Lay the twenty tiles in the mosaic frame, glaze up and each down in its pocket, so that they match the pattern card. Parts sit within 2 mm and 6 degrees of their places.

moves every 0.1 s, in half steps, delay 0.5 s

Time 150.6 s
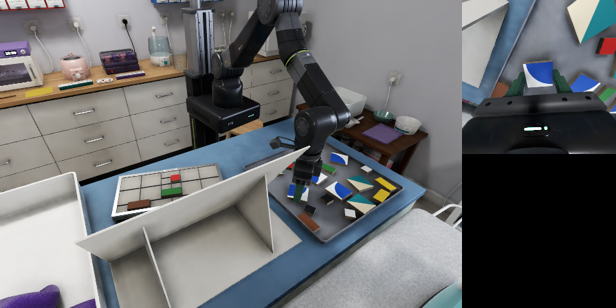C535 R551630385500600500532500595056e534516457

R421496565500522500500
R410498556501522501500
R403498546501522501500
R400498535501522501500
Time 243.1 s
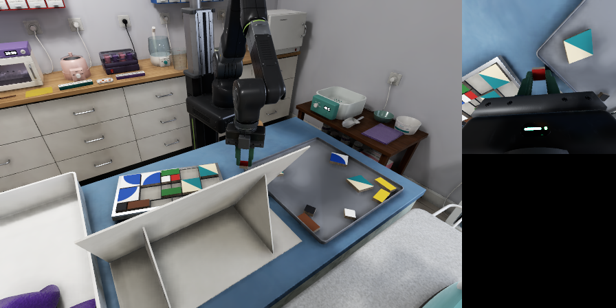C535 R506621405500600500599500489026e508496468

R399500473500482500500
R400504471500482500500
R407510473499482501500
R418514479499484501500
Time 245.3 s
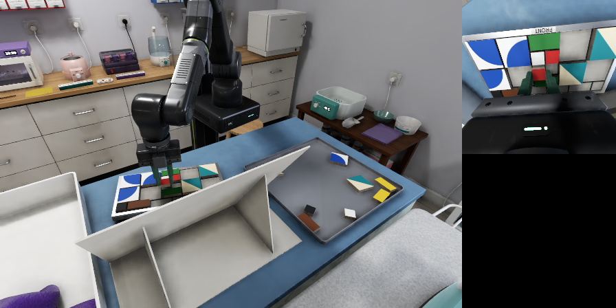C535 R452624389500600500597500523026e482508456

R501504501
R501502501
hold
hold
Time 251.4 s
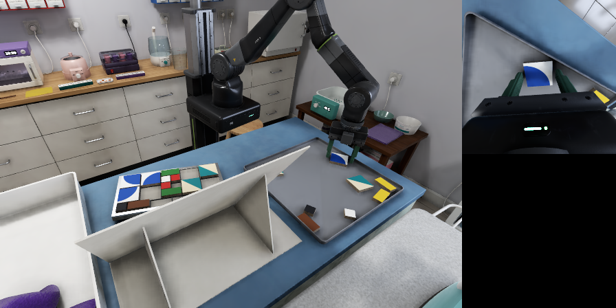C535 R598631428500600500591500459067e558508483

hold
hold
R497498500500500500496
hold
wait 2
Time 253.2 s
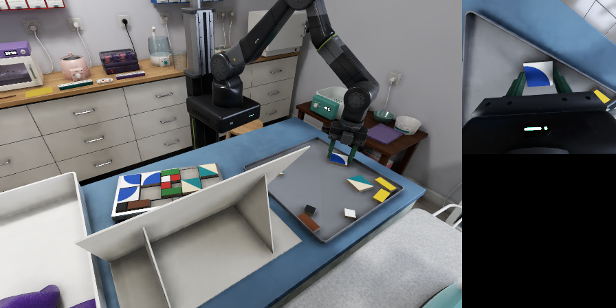C535 R597631428499600500591501459057e558508483

R400492471501488501500
R390496470500486500500
R387498469500486500500
R387498469499486501500
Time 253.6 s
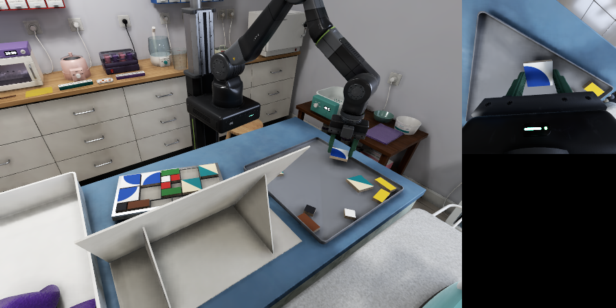C535 R595623428500600500591500460056e554503485

R387500469499488501500
R389498468500488500500
R389498468500486500500
R389498468499486501500
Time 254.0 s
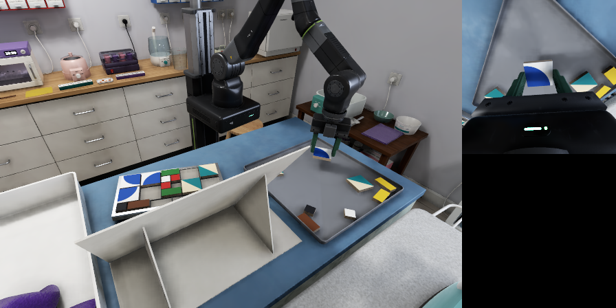C535 R576621422500600500595500468056e544499482

R387498469499488501500
R387498469499488501500
R390498470500486500500
R390498470501486501500
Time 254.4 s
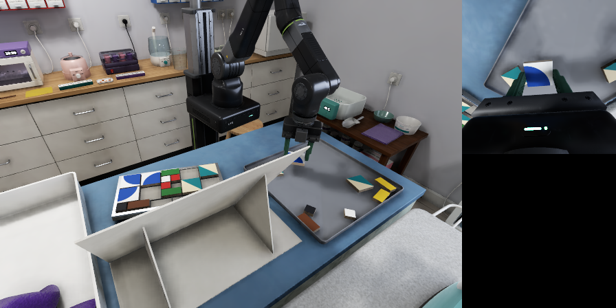C535 R552621415500600500597500477056e532496477

R389498468500488503500
R390498470499488501500
R390498470499486501500
R389498471500486500500
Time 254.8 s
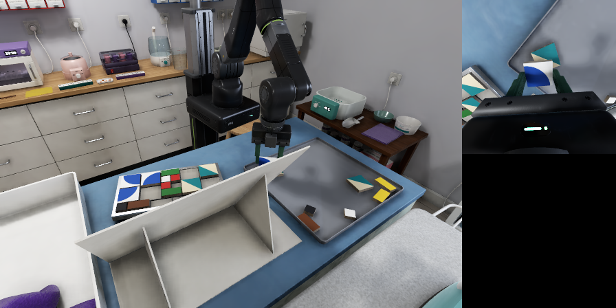C535 R528621408500600500599500487056e520495472

R390498470500488500500
R390498470499488501500
R390496470499486501500
R389498471499486501500
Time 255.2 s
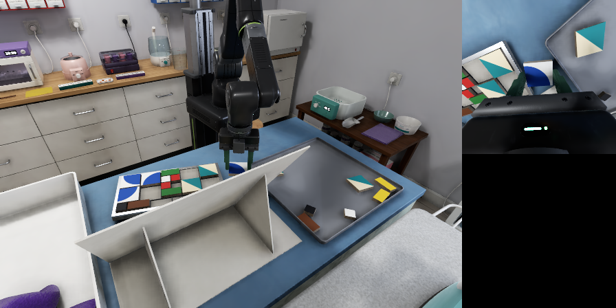C535 R504621401500600500600500497056e509497467

R390500470499488501500
R392504471500488500500
R399510473500488500500
R410514476499488501500
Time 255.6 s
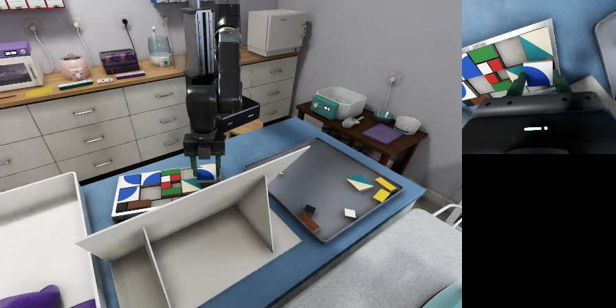C535 R480621393500600500600500507056e496501461

R438510485499492501500
R468506495499496501500
R490502498
hold
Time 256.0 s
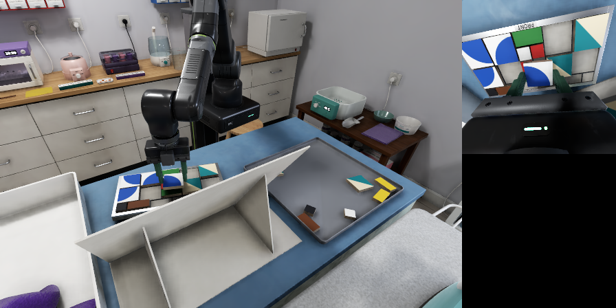C535 R456621387501600500599499517056e484507456

hold
R500496503
hold
hold
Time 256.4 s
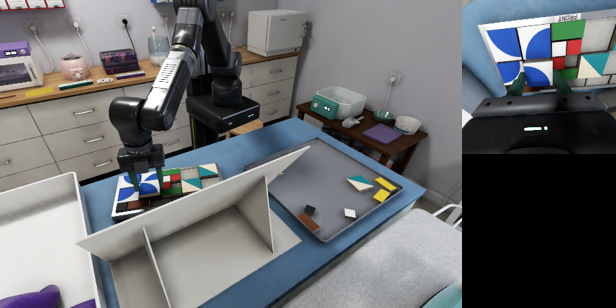C535 R442624383500600500597500523056e476513452

hold
R503498503
hold
hold
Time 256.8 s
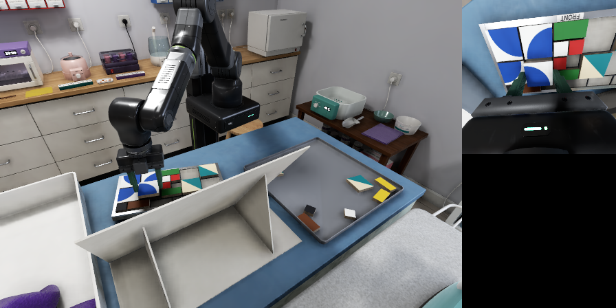C535 R442624382500600500597500523056e476514452

hold
R501502504500500500506
R501506504
R501508504
R500508503
R500506503
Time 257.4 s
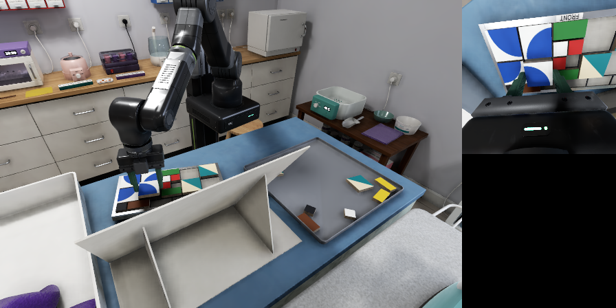C535 R442624382500600500597500523056e476513452

R500502503
R500500503
hold
hold
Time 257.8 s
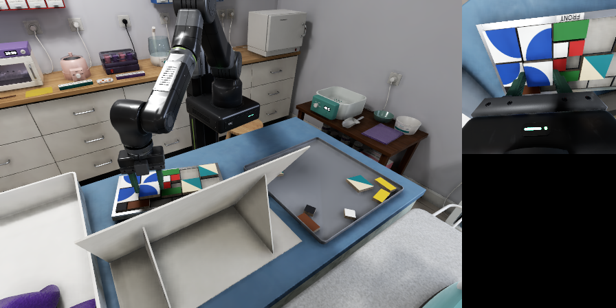C535 R442626383500600500597500523057e476514452

hold
hold
R500496500
hold
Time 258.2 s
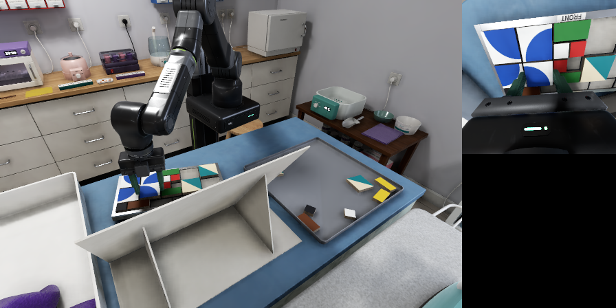C535 R442627383500600500597500523057e476515451

R501498501
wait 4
R499498504
hold
hold
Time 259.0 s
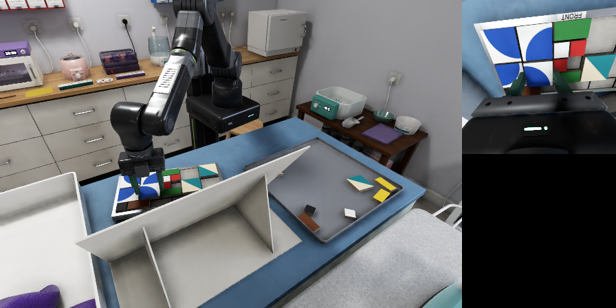C535 R442627382500600500597500523057e476515451

hold
hold
hold
R503496503
hold
R501498501
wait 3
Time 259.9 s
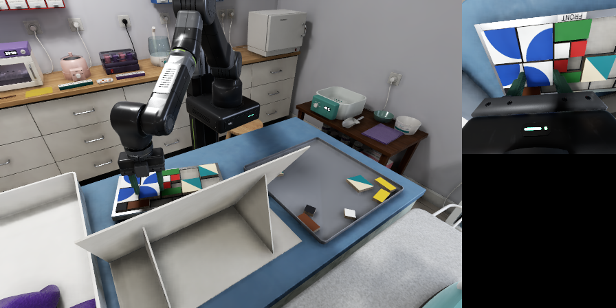C535 R442627383500600500597500523057e476515451

hold
R500498503500500500510
R500498503500500500505
hold
hold
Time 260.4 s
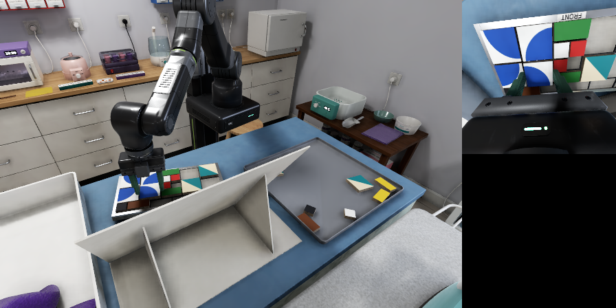C535 R442627383500600500597500523057e476515451

hold
hold
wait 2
R501492501500500500505
R504484504
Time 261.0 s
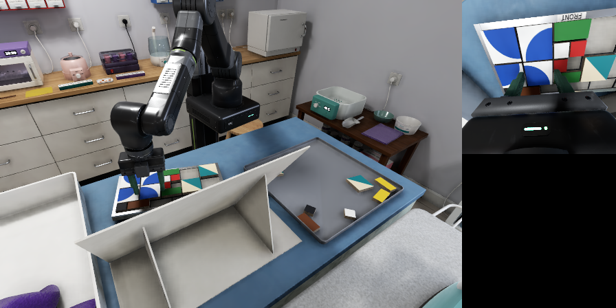C535 R442627383500600500597500523062e476515451

R515476510500498500500
R532474519
R560480528
R587490539500498500500
R602496543
R608498543500498500500
R608498540500498500500
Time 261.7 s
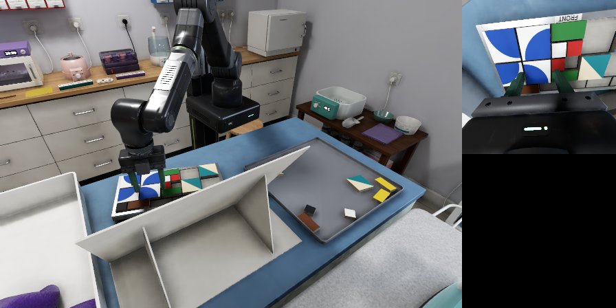C535 R444624383500600500597500523066e477513452

R608498538500498500500
R611498535
R611500532501498499500
R613498528500496500500
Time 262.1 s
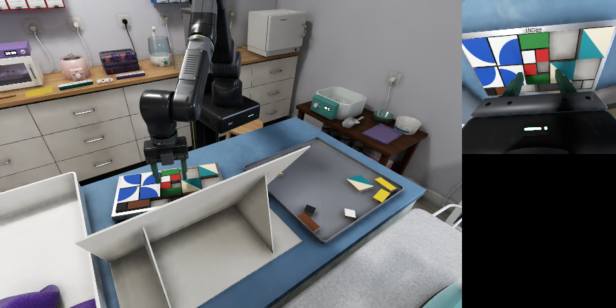C535 R460622390500600500597500525067e486505458

R613498525
R614498524500498497500
R613498519500498497500
R614498515
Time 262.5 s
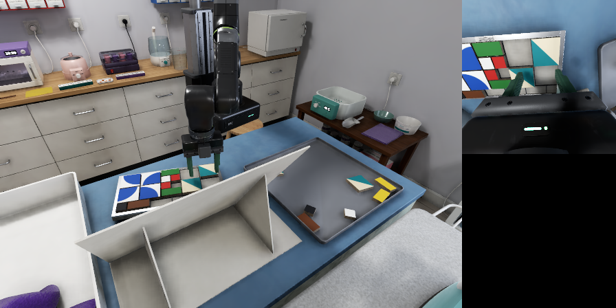C535 R484622398499600500597501526067e499499463

R616498514500498500500
R614498509500496500500
R616498505
R616498502
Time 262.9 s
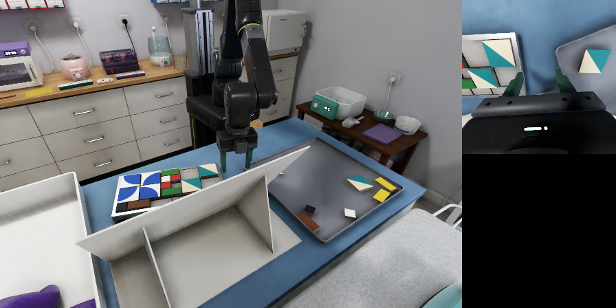C535 R508622403499600500596501528067e511497468

R616498499500498497500
R613498497
R612500492499498499500
R613500488500496500500
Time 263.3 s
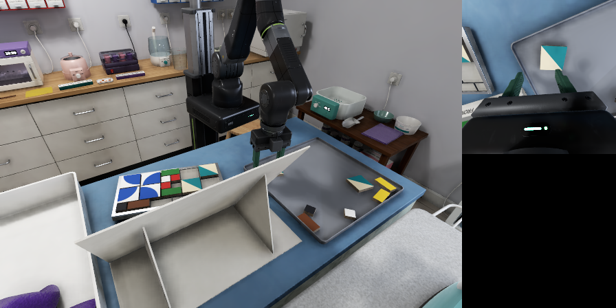C535 R536622405499600500595501530067e527498471

R615500487
R614502482
R609506481499498499500
R602514479
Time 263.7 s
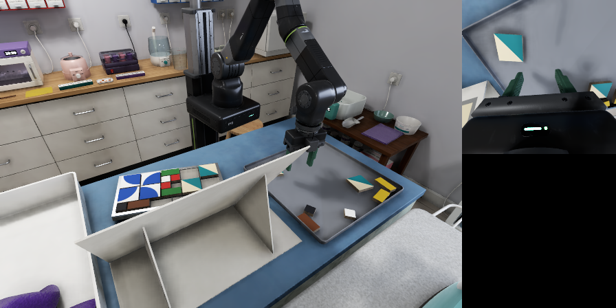C535 R558622405500600500595500531067e536502471

R590518481499498499500
R561516486
R531510492
R511502497
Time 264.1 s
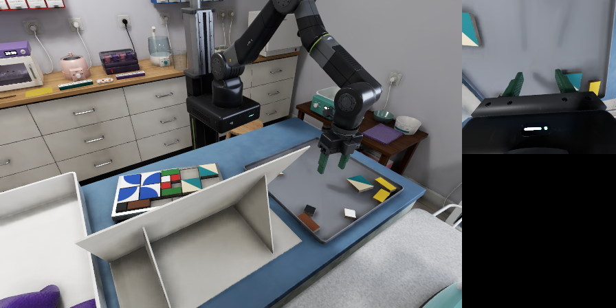C535 R582622402499600500595501532067e549511470

R501500501
hold
hold
hold
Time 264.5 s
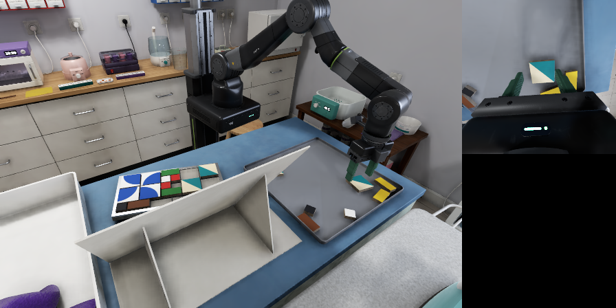C535 R601626397499600500594501534067e559523468

hold
hold
R497500500
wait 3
R499504501
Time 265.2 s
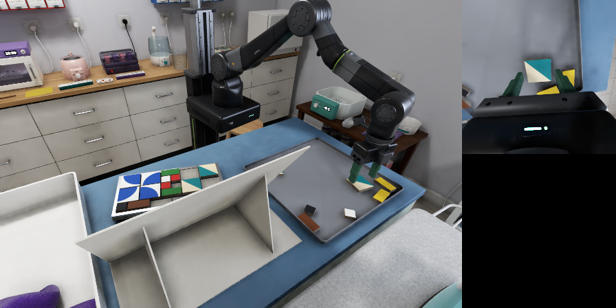C535 R603626397500600500594501534067e560524467

R499510501500498500500
R499514501
R500514500
R499510501
R499506501
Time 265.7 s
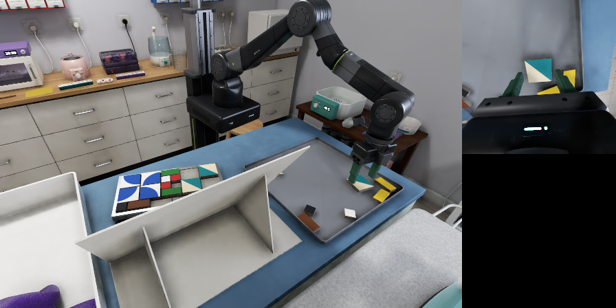C535 R603627397500600500594500534067e560524467

hold
hold
R499498501500500500486
hold
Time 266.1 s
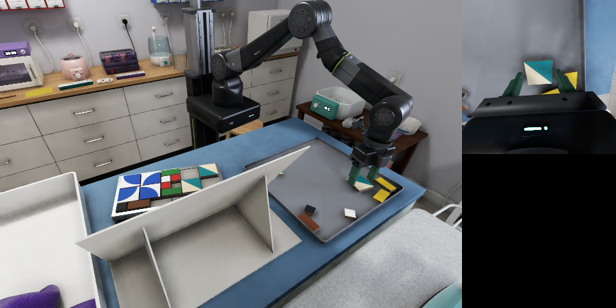C535 R603630397500600500594501534067e560526466

hold
hold
hold
hold
R499488501500500500490
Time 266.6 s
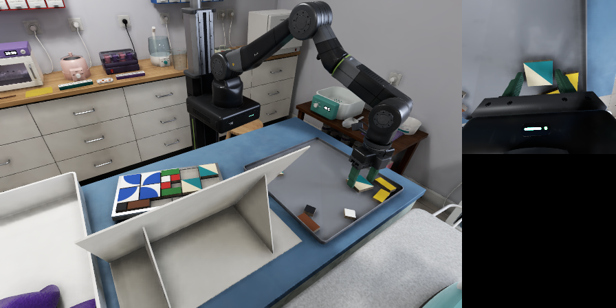C535 R603631397500600500594501534067e561526466

R499476501500502500490
R491456503500504500490
R480446502500508500500
R450458503500518500500
R425478506500528500500
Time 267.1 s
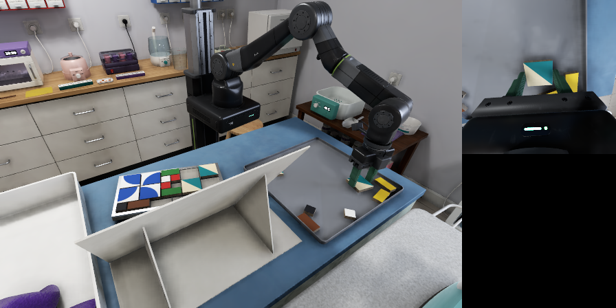C535 R603631397499600500594501534057e560526466

R405492505501534499500
R398496506500536500500
R395498506500536500500
R394498508500536500500
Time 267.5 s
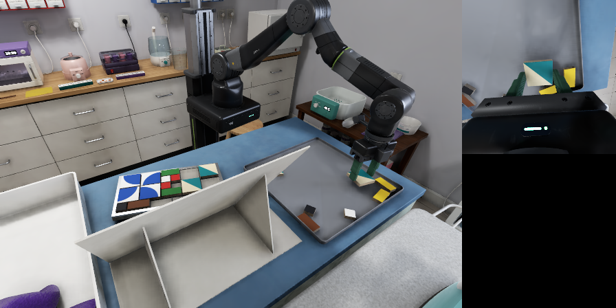C535 R601623397499600500595501531056e558522468

R394498508500538500500
R395498506500538500500
R397498508501536501500
R397498508501536501500
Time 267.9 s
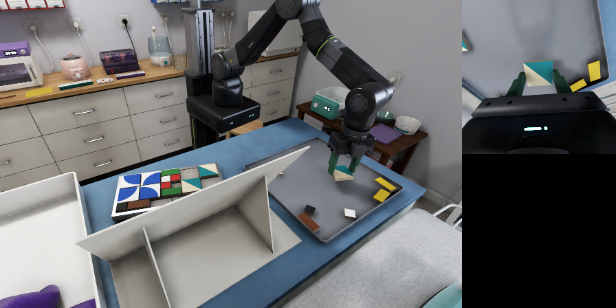C535 R582620398500600500600500508056e548512468

R395496506499536501500
R394498508499536501500
R395498509500536500500
R397498508501538501500
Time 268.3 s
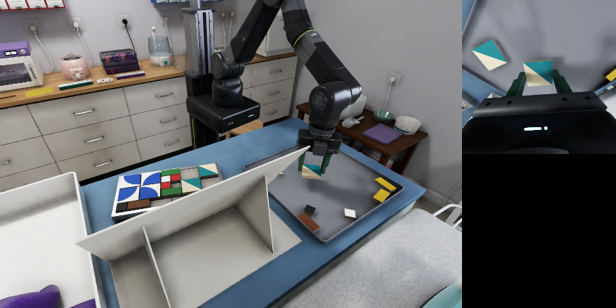C535 R557620399501600500597499477056e534503468

R395496506500538503500
R397498508499536501500
R397498508500536500500
R397498508500536500500
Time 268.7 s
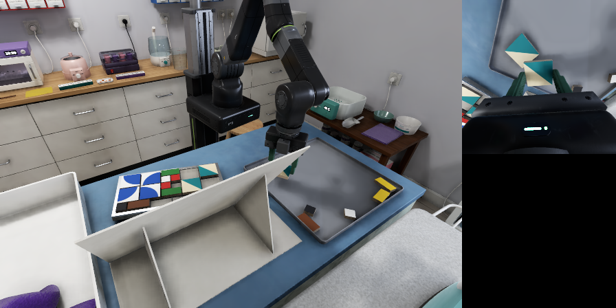C535 R537620400500600500589500455056e525500468

R395498509500536500500
R397498508499536501500
R397500508500536503500
R398504509501536501500
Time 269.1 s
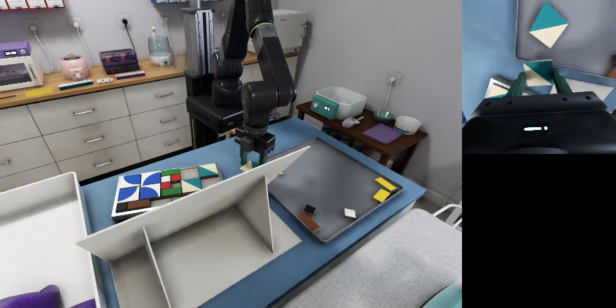C535 R512620402500600500571500430056e511497468

R405510508500536500500
R416514508500532500500
R442510506499522501500
R470506504499512501500
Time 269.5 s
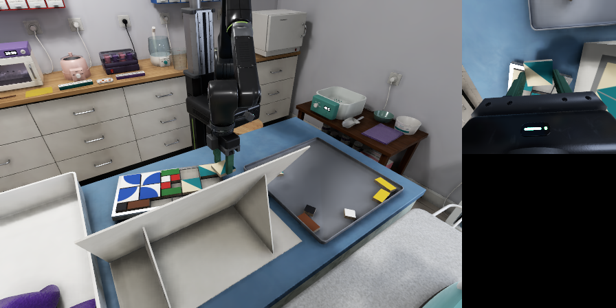C535 R492620403500600500553500415056e503496467

R490502504
R497500503500502500500
hold
hold
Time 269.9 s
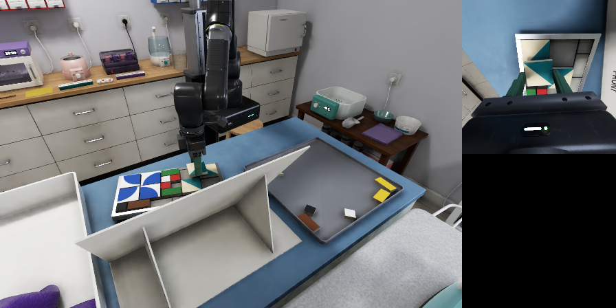C535 R472623404501600501529500404056e492498465

hold
hold
R503498503
hold
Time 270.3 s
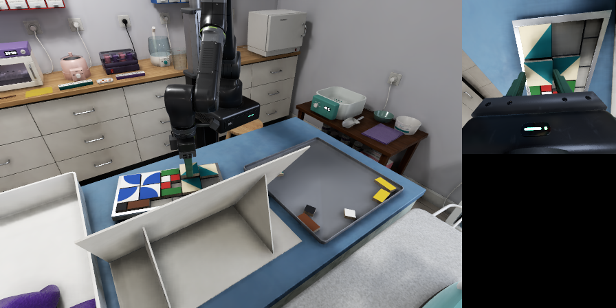C535 R468624404500600500523500403056e490498464

R503496503
hold
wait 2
R499504501500500500506
R499508501
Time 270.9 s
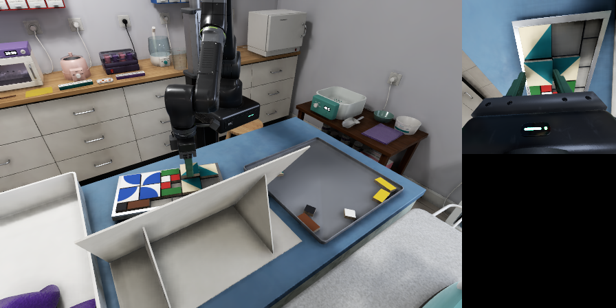C535 R468624404500600500523500403056e490498464

R499512501
R500510503
R499508504
R500504503
hold
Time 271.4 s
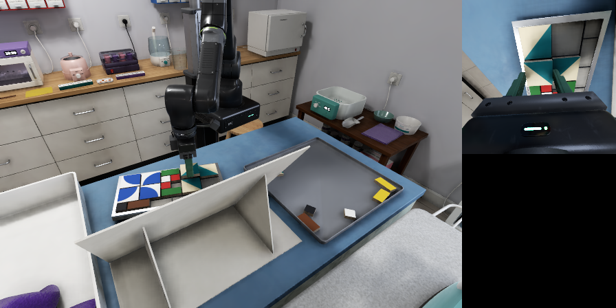C535 R468625404500600500523500403056e490498464

hold
hold
R500498503500500500510
R500498503500500500505
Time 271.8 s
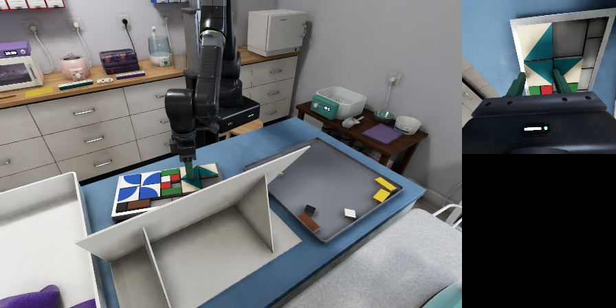C535 R468627404500600500523500403057e490500463

hold
hold
hold
hold
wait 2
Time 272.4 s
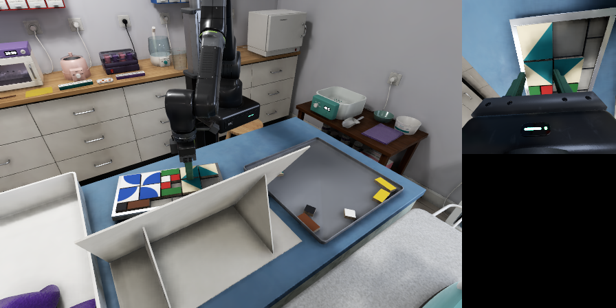C535 R468627404500600500523500403067e490500463

R501492501
R504486501
R517478506499496501500
R534474509500490500475
R563480511500484500500
R592490512500480500500
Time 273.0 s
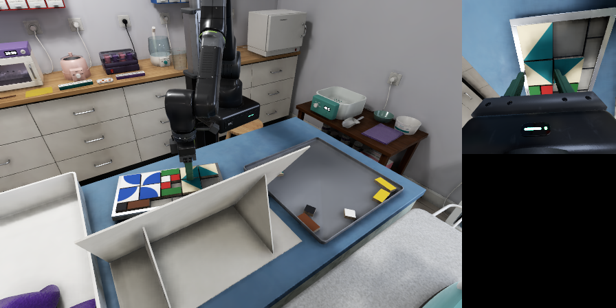C535 R468627404500600501523500403062e490500463

R609496509500476500500
R613498502500476500500
R613498494500476500500
R615498487500476500500
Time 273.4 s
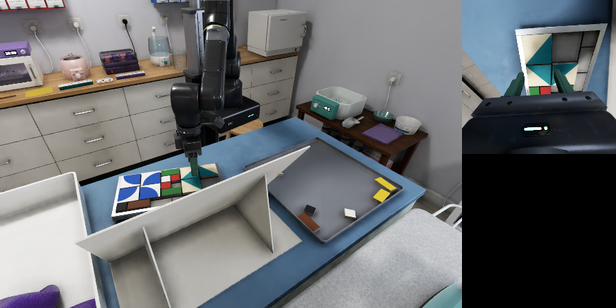C535 R473623405500600500528500404062e492497465

R612500478500474497500
R608500471500474497500
R604498461500476500500
R603498454500476500500
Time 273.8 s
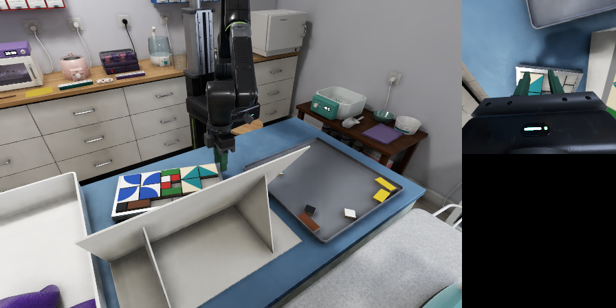C535 R496622406499600500544501410037e503495468

R599498444499476499500
R593498438499476499500
R588502432499476499500
R583506428500474500500
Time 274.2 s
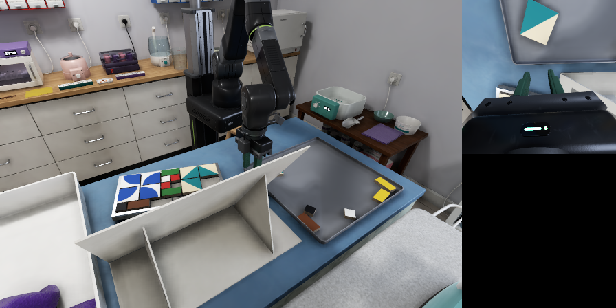C535 R520622400500600501560501420037e516498467

R574514427500476500500
R562520432499478499500
R539518454499484499500
R520510475499492499500
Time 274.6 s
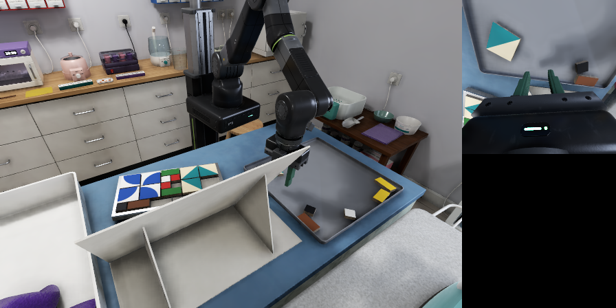C535 R541622387499600500573501432037e527507461

hold
hold
hold
R501498501
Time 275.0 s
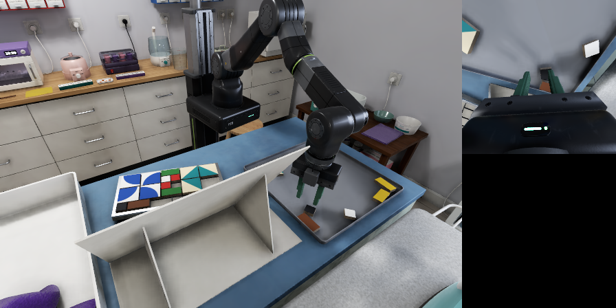C535 R556626372499600501584501446037e535522452

hold
R499504501
R499512501
R499516501
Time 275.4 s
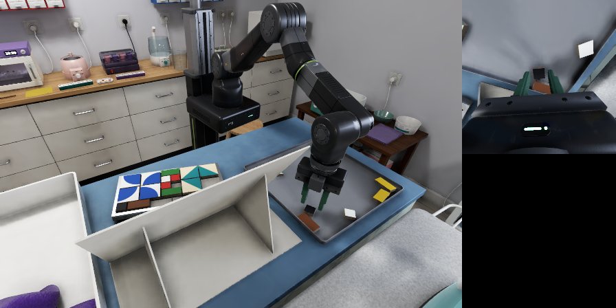C535 R557627370500600500585500447037e537526450

R500514503
R499512504
R500508503
hold
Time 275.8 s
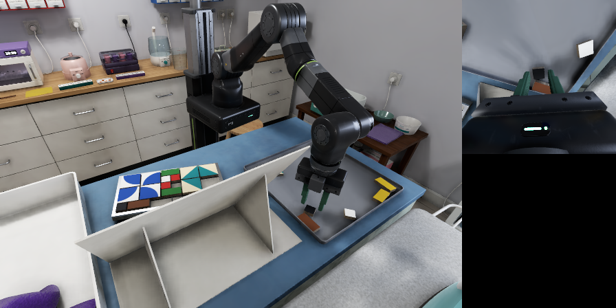C535 R557627370500600500585500447037e537526450

hold
R499498501500500500486
hold
R500498503
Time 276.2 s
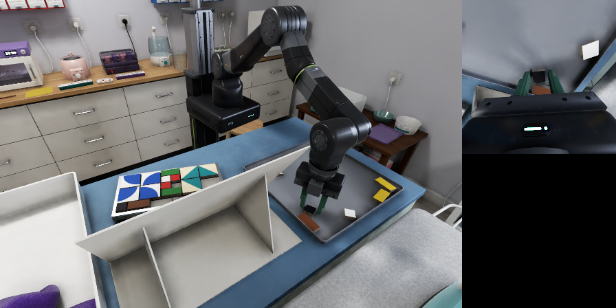C535 R557631370500600500585500447037e537528449

hold
hold
hold
hold
hold
